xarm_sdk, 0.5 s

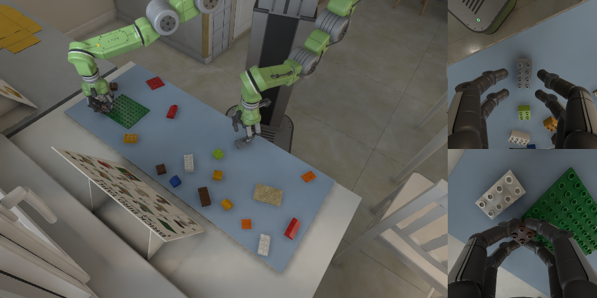R 488 -632 38, 0 2 -100, -42 91 2, 5, tips 19 -11 145, 18 11 146, -18 9 146, -18 -10 146. L 489 -46 78, 0 0 -100, 73 68 0, 43, tips 18 30 147, 18 -30 147, -18 -30 147, -18 30 147. Base. Camera 1185 -6 919, -58 -9 -81, -24 97 6
right.set_servo_cartesian([488.1, -632.5, 37.8, 179.0, 0.7, -154.9])
right.set_gripper_position(37)
right.move_thumb(19.2, -10.8, 145.5)
right.move_index(18.4, 10.7, 146.2)
right.move_middle(-18.4, 8.8, 145.8)
right.move_ring(-18.4, -10.0, 146.1)
left.set_servo_cartesian([489.0, -46.4, 77.8, 179.8, 0.0, 133.1])
left.set_gripper_position(292)
left.move_thumb(18.4, 29.7, 147.0)
left.move_index(18.4, -29.7, 146.6)
left.move_middle(-18.4, -29.7, 146.6)
left.move_ring(-18.4, 29.7, 146.6)
base.move(0.0, 0.0, 0.0)

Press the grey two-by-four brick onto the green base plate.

right.set_servo_cartesian([487.0, -631.3, 28.3, 178.9, 0.6, -154.9])
right.set_gripper_position(0)
right.move_thumb(18.2, 17.2, 128.5)
right.move_index(18.4, -31.4, 116.2)
right.move_middle(-18.4, -31.2, 116.8)
right.move_ring(-16.4, 31.3, 116.2)
left.set_servo_cartesian([491.0, -46.8, 70.7, 179.8, -0.2, 133.1])
left.set_gripper_position(291)
left.move_index(18.4, -29.8, 146.2)
left.move_middle(-18.4, -29.8, 146.2)
left.move_ring(-18.4, 29.6, 146.7)
